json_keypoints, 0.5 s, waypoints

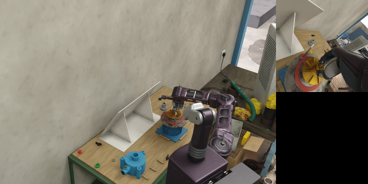R 563 -397 186, 0 1 -100, 63 -77 -1, 19, tips 10 24 104, 18 56 105, 3 55 104, -11 52 102, -23 53 91. Base. Camera -449 673 1238, 66 -51 -54, -59 -81 5
{"arm": {"points": [563.2, -397.9, 305.9, 550.6, -381.9, 186.1, 575.3, -411.9, 185.8], "thumb": [10.3, 23.8, 104.3], "index": [18.1, 55.7, 105.1], "middle": [3.4, 54.9, 104.5], "ring": [-10.7, 51.9, 102.4], "little": [-23.3, 53.3, 91.4]}, "base": [0.0, 0.0, 0.000]}

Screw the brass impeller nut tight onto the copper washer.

{"arm": {"points": [563.6, -398.7, 306.8, 558.9, -387.7, 186.7, 568.5, -410.0, 186.8], "thumb": [14.7, 37.5, 100.6], "index": [17.5, 48.7, 103.1], "middle": [3.9, 52.0, 103.7], "little": [-23.2, 53.8, 91.4]}, "base": [-0.1, -0.1, 0.000]}
